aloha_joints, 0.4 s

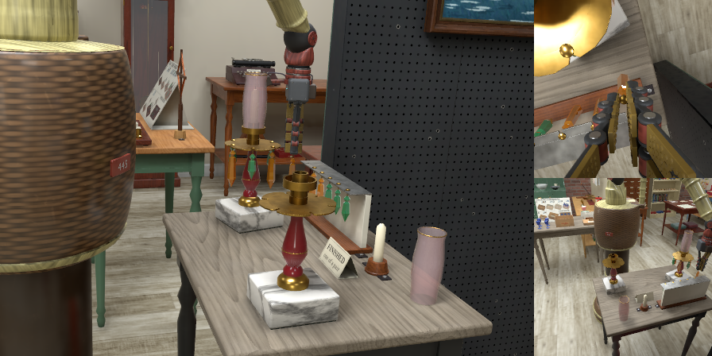R joints -65 54 31 53 0 41 46, 343 656 188, 1 1 -100, -33 95 1, 8. Torso joints 473. Base. Camera 683 -865 524, -25 93 -26, 96 27 6
[-1.127, 0.948, 0.539, 0.923, -0.003, 0.711, 0.798, 0.06, 0.473, 0.000, 0.000, 0.000]

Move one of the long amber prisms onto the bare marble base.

[-1.122, 0.780, 0.581, 1.057, 0.002, 0.711, 1.024, 0.04, 0.473, 0.000, 0.000, 0.000]
